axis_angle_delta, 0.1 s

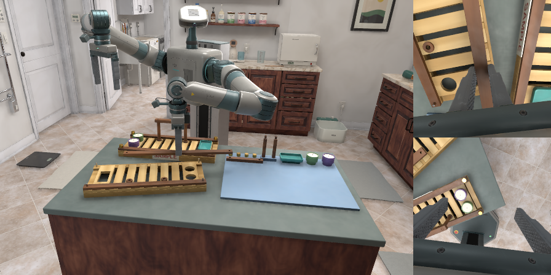R 603 1 318, 0 0 -100, 0 -100 0, 128. L 549 370 99, 0 0 -100, -73 -68 0, 23. Base. Camera 1325 1126 636, -72 -57 -40, -63 78 2

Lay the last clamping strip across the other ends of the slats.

right position: 0.0 0.0 0.0; rotation: 0.94 -0.33 -0.03 0.1
left position: 4.9 -5.4 -0.7; rotation: -0.03 0.05 1.00 1.5; gripper: 0.0
base: 0.0 0.0 0.0
